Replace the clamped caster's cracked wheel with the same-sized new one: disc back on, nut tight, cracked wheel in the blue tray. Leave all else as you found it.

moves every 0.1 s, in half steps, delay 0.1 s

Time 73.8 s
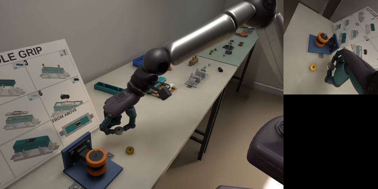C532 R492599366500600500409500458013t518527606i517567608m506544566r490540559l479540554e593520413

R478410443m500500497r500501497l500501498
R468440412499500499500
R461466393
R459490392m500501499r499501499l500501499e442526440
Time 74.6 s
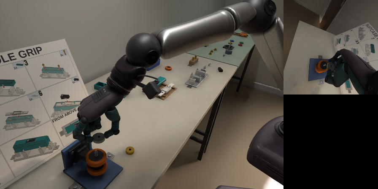C532 R481594340501600500409501458014t517527606i517567608m506545563r490542556l478542551e581524397

R499520490
hold
hold
hold
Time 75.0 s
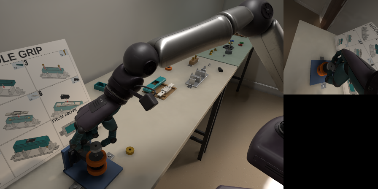C532 R481596339500600500409500458014t517527606i517567608m506545563r490543556l478542551e580525396

hold
R503502500
R503506500
R501510499
R501510499
R501510499
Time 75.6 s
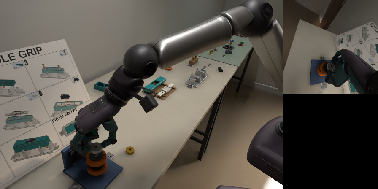C532 R481597339500600500409500458014t517527606i517567608m506545563r490543556l478542551e579525396

R503512500
R503512500
R503512500
R503512500
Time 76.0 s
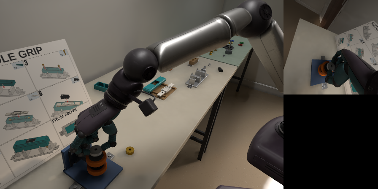C532 R480599339500600500409500458014t517527606i517567608m506545563r490543556l478542551e579526396

R503512500
R503512500
R503512500
R503510500
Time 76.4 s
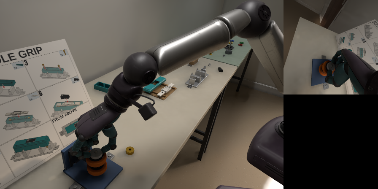C532 R480601339500600500409500458014t517527606i517567608m506545563r490543556l478542551e578526396

hold
R503498500
hold
hold
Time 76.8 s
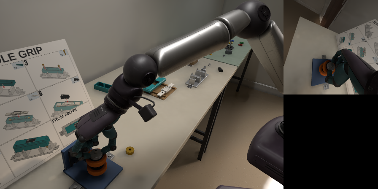C532 R480602339500600500409500458014t517527606i517567608m506545563r490543556l478542551e578526396

hold
hold
hold
R503498500t501503499i501495498
R503496500t500501500i500499500
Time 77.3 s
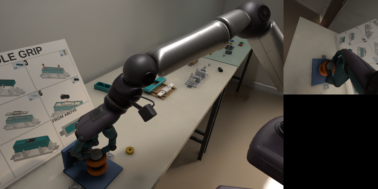C532 R480602339500600500409500458014t517527606i517567608m506545563r490543556l478542551e578526396

R503494500t500498500i500501500
R503490500t499496500i499504500
R503470500t499495500i499504500
R508448506
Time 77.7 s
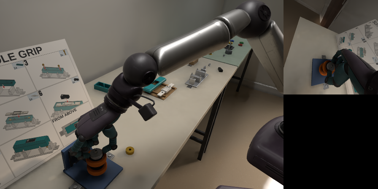C532 R481599339500600500409500458021t516522606i517571608m506545563r490543556l478542551e579526396

R528436526t500499500m500499505r500500503l501498502
R552436550m500498507r500499504l501498503
R575456572m500498507r500498507l501498506
R589482584m500500506r500499504l500499505
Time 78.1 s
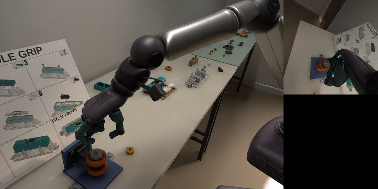C532 R487590346500600500409500458021t516522606i517572608m506543569r490541560l479539555e588519401

R586524581m500500505r500500503
R575558569r500500502l500500502
R549586545r500500502
R527598522500500500500r500500502l501500502
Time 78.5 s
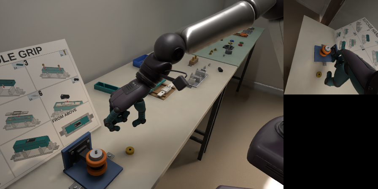C532 R500598358500600500409500458020t516522606i517572608m506543574r490541564l478539559e598514408

R510590507
R504570499r500499501
R503540500
hold
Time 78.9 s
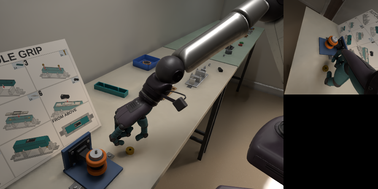C532 R501611358500600500409500458020t516522606i517572608m506543574r490540566l479539560e594517408

hold
hold
hold
R501516499e489510505
R503534500e483514503
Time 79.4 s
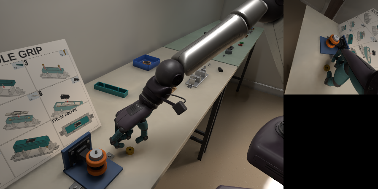C532 R501612359500600500409500458020t516522606i517572608m506543574r490540566l479539560e594517408

R504542499
R503534500
hold
R503508500
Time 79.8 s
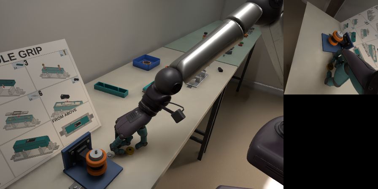C532 R501618359500600500409500458020t516522606i517572608m506543574r490540566l479539560e591519408

hold
hold
Rt501505500i501495500
hold
Ri501495500
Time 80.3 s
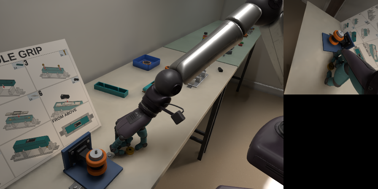C532 R501618359500600500409500458015t517525606i517568608m506543574r490540566l479539560e591519408

Rt500502500i500495500
Ri500495500
Rt500502500i500495500
Rt500499499i500499499
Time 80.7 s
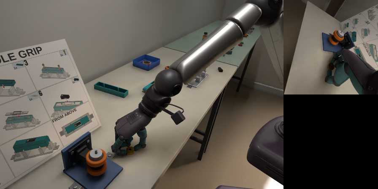C532 R501619359500600500409500458012t517527607i518564608m506543574r490540566l479539560e591519408

Rt500502499i500498499m500500499r500500499l500500498
Rt501505498i501496498m500500497r500500497l500500497
Rl501500497
R503494500t500506498i501493498m500500497r500500497l501501497
R503474500500496500500m500500497r500500497
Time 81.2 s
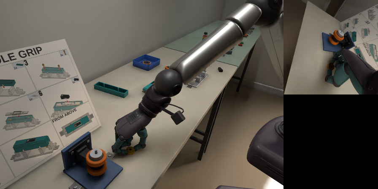C532 R501619359500600500409500458010t518528606i518564608m506543571r490540563l479539557e591519408

R503450500500490500500m500500497l500500498
R500422500500478500500m500500497r500500497l500500498
R501404499500466500500
R497394497500456500500m500500497r500501497l500501498
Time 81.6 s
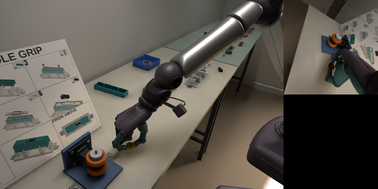C532 R501608359500600500414500449010t517529607i518564608m506543567r490540559l479540554e594520414

R494392491500452500500
R475406474500450500500m500500497l500501498
R455428454500450500500
R437456435500450500500m500501498r500501499
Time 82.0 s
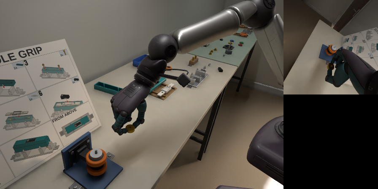C532 R497592355500600500432500426010t517529607i518564608m506543564r490541557l478541552e590527420

R429478427500450500500
R428498425499452501500
R430512431499456501500m500501500r499501499l500501499
R450528448500466500500
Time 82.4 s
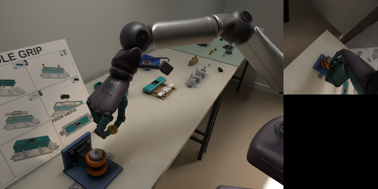C532 R486590344500600500453500412010t517529607i518564608m506544563r490542557l478541551e572541410

R468538467500476500500
R488530484
hold
R501502499
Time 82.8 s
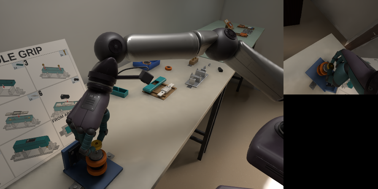C532 R480595339500600500466500406010t517529607i518564608m506545563r490542556l478542551e566548404

hold
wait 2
R503500500
R503502500e494512503
R501506501e494512503
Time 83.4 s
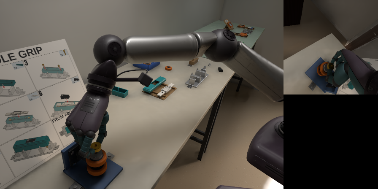C532 R480596338500600500466500406010t517529607i518564608m506545563r490542556l478542551e566548404

R501508501
R501510501
R503510500
R503510500
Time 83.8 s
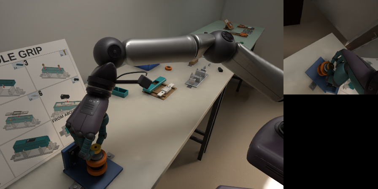C532 R480597338500600500466500406010t517529607i518564608m506545563r490542556l478542551e565549405

R503510500
R503508500
R503498500
hold
hold
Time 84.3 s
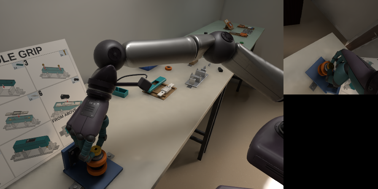C532 R480598338500600500466500406010t518529607i518564608m506545563r490543556l478542551e565550405

hold
Rt500504498i501492496r500501500
hold
Rt500505498i502491496
R503498503500512500500i502491495
R503498503500530500500t500506497
R503498503500562500500
R503498503500596500500
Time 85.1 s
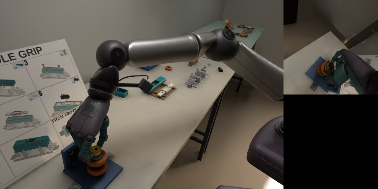C532 R480599338500600500452500412010t517529606i518564608m506545563r490543556l478542551e568545407

R506498503501616501500t500506498
R506500503501622501500
R506500503499622501500e560396378
R506500503499622501500
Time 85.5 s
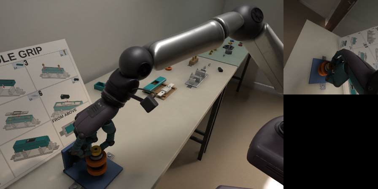C532 R480599339501600500404501471010t517529607i518564607m506545563r490543556l478542551e579525395

R506498503499624501500
R506498503501630501500e511486362
R507496502501626501500
R506496500503590503500
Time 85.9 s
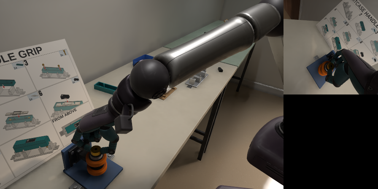C532 R481599339501600499406501534010t517529607i518564607m506545563r490543556l478542551e583520372

hold
hold
hold
hold
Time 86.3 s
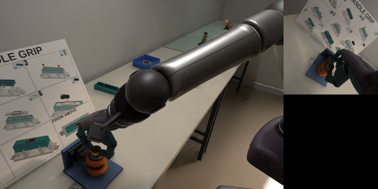C532 R481599339499600500415500553010t517529607i518564607m506545563r490543556l478542551e582521367

R501498501500484500500t501504498i501494497
R504498504500468500500t500501499i500498499
R507500516500454500500t500499500i500501500
R512502527500450500500t499497500i500503500
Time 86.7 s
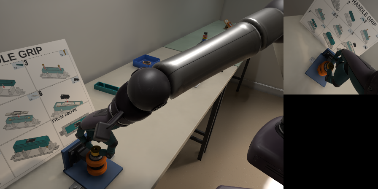C532 R481599340500600500409500540011t518528607i518564608m506545563r490543556l478542551e583520370

R525502534500448500500
R535502527500448500500m500499502r500499502l500499501
R532500519500450500500i499501500m500499506r500497503l500498504
R522500512500452500500i499501500r500498506l501497504
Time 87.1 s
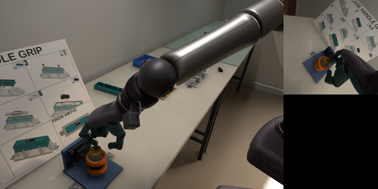C532 R486599345500600501400500508015t517526607i518567607m506544567r490541558l478540553e588515381

R510498507499466501500m500500506r500500504l501499505
Rm500500505r500500503
R503498500m500500505r500500502l501500503
Rr500500502l501499502
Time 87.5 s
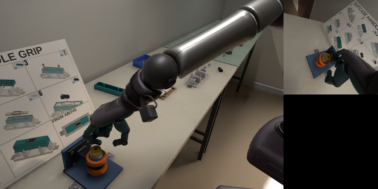C532 R486599346499600500400499496015t517526607i517567607m506544573r490541563l479539558e589515386

Rr500500502l500500502
Rr500500502
R494498500t500505499i500495500r500499502l500500501
R479498498
R463500497500500497500t500505500r500500501
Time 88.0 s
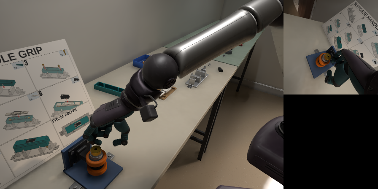C532 R486599346499600500400499497012t517528606i517565608m506544574r490540565l478539559e588516386

R456500495i500495500
R453498495i501495500
R455496494t500502500i501495500
R462496487t500503500i500495500
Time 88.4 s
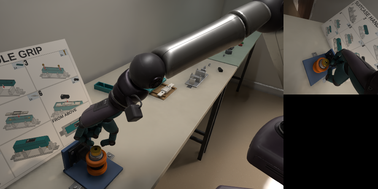C532 R477599345501600500400501497004t517532607i519559608m506544574r490540566l479539559e581521385

R475498474t500503500i500495500
R503498475t500503500i500495500
R540498487500500503500t500503500i501495500
R571498496t502504500e547458508
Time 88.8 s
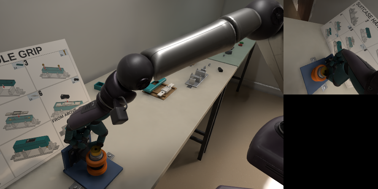C532 R475599342501600500400501497000t515535607i519554608m507544574r490540566l479539559e580522383

R589498500t502503500
R576498504t502503500
R544500511t501504500i500497498
R488500517t501500499i501496497
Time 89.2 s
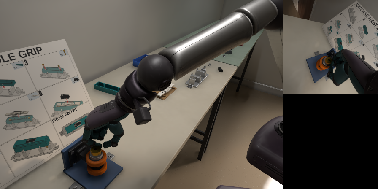C532 R486599344500600500400500497000t517540606i519554610m506544574r490540566l479539559e588515385

R432498510t501503498i501493496m500500498r500500498l500500499
R411498494t501504497i502493496m500500497r500500497l501500497
R431500475t500502499i500497498m500500497r500500497
R481498474m500500497r500500497l501501497
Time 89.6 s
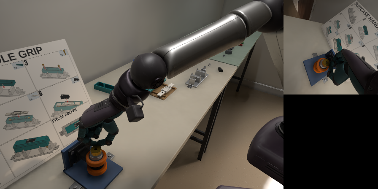C532 R476599344500600500400500496000t518540606i520551608m507544572r490540564l479539558e580523384

R533496485m500500497r500500497
R568496495m500500497r500501498
R588498499t503503499i501496498m500500499l500500499
R578498506t503502499m500500499
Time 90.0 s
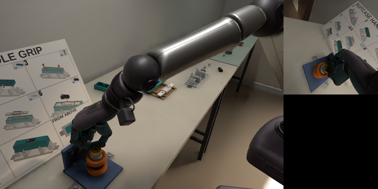C532 R482599343500600500400500497000t517542605i519553609m507544568r490541561l479540555e585518384

R546498513t502506497i502490494r500501499
R491498517t502510495i503487492m500500497r500501498l500501498
R433498509r500501497
R411500494t502510494m500500497l500501498
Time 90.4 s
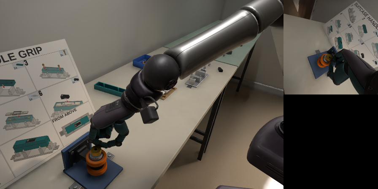C532 R483599345500600500400500496000t517541606i519551608m507544566r490542559l479541553e586517385

R430500476t502511494m500501498r499501498l500501498
R479498473m500501498r499501498
R533496485t502508495i502491494m500501497r500501498l500501498e516486499
R568496495t502503498i501496497r500501498l500501498
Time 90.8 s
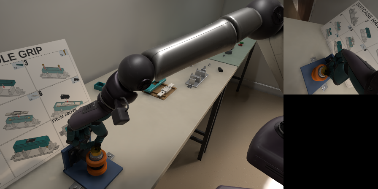C532 R475599342500600500400500497000t516542606i519551608m507545563r490543556l478542551e580522383

R589498500t502500500i501499499
R578496503t502499499i501498498m500499502r500499501l501499502
R546498511t501501498i501496497m500499504r500499503l501498503
R491498514t501506496i501491494m500499504r500499503
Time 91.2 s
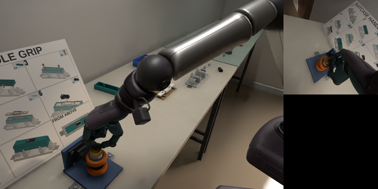C532 R487599344500600500400500497000t518541605i520552608m507544564r490542557l478541552e588515385

R433498509t501510495i502489493m500500501r500500501l500500501
R412498493m500500499r500500499l500501499
R430500473m500501498r500501498
R481500474t503511494i502490493
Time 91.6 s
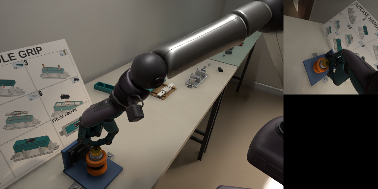C532 R475600343500600500400500496000t516541605i519551607m507545564r490542557l478541552e580523384

R534496486t503508496i502492495m500501498r500501498l500501498
R568496498t502503499i501497498m500501497r500501498
R589498500t502499500i501499499m500500498
R576498504m500499502r500499501l501499502
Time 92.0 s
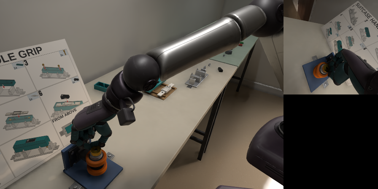C532 R480599343500600500400500497000t516542605i519552608m507546562r490544555l478542550e585518384

R546498511t502503498i502493496m500498504r500498503l501498503
R491498514t502509495i502489493
R433500506t502510494i502488492m500500501r499500500l500500501
R411500491i501490493m500501499l500501499
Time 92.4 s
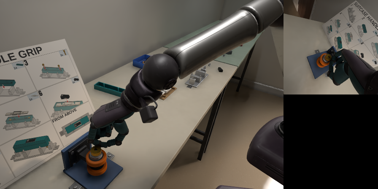C532 R485599345500600500400500497000t517541605i520551607m507544565r490542558l479540553e586517385

R430500476t502510495m500501498r500501498
R481498474i502490494
R534496486t502508496i502492495m500501498r500501498l500501498e516484502
R569496497t502503499i501496498m500501497r500501498e542460509
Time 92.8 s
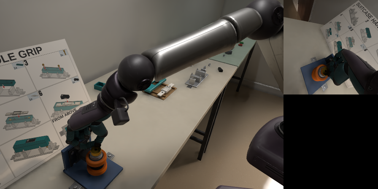C532 R475599342500600500400500496000t516542605i519551607m507545563r490543556l478542551e580523383

R589498500t502499500i501499499m500500499
R576498504m500499502r500499502l501499502
R546498511t502503498i502494496m500499505r500499504l501498503
R491498514t502508495i502489493m500499503r500499503l501499503
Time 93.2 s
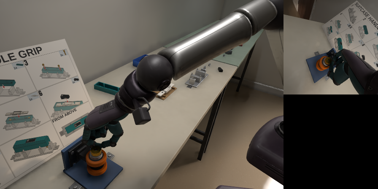C532 R486599344500600500400500497000t517541605i520553608m507545563r490543556l478542551e588515385

R433498506t502510494i502489493m500500501r499500500l500500501
R414500500i501490494m500500498r500501498l500501499
R438502499r500501498
hold
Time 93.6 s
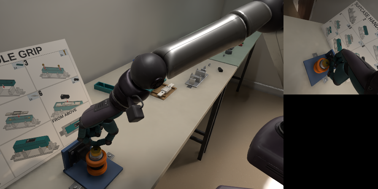C532 R477600344500600500400500496000t517541605i519551607m507545564r490543557l478541552e580522385

Rt502508496i502492495m500501498r500501498l500501498
R503496500t501503499i501497498m500501497r500501498
Rt501500500i501500499m500501499
R500498497m500499502r500499502l501499502
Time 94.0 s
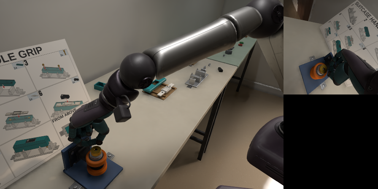C532 R475600344500600500400500496000t517541605i519551607m507545561r490544555l478543550e580523385

R496496484t501500500m500499504r500498503l501498503
R496496473m500499505r500498504l501498503
R522496479l501499503
R554498492r500500502
